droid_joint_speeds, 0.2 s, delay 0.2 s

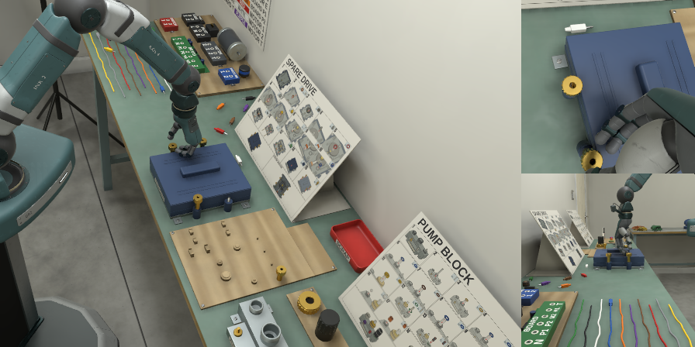R joints -57 36 104 40 73, 298 431 84, -58 16 -80, 77 -22 -60, 27, tips 15 26 125, 24 68 125, 6 68 125. Torso joints 677. Base. Camera 782 -706 1109, -15 73 -67, 94 30 12

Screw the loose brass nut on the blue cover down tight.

[-0.12, 0.18, -0.33, 0.14, -1.99, 0.72, 0.000, 0.000, 0.000, 0.000, 0.000, 0.000, 0.000, 0.000, 0.000, 0.000, 0.000, 0.000, 0.00]
